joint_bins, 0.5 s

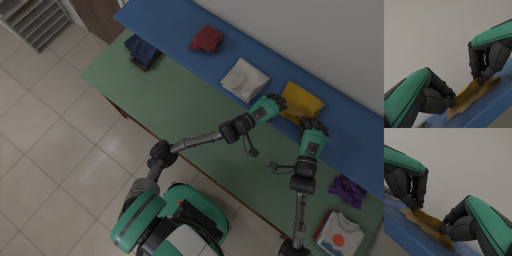R joints 53 24 -31 108 14 -45 30, 633 -51 475, 79 32 -53, 49 20 85, 0, tips 19 40 125, 20 53 126, 4 48 126, -12 45 121, -28 49 109. L joints 52 20 -29 108 13 -45 27, 632 40 476, 79 -32 -53, -49 20 -85, 0, tips 15 -38 125, 23 -50 126, 4 -47 126, -12 -47 122, -28 -49 110. Torso joints 302. Base. Camera 208 121 1219, 21 17 -96, 61 -80 0

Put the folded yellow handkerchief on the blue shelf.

126 130 129 128 130 130 127 0 128 128 128 128 128 128 128 128 128 128 128 128 128 128 128 127 129 128 128 128 130 128 0 128 128 128 128 128 128 128 128 128 128 128 128 128 128 128 128 128 128 128
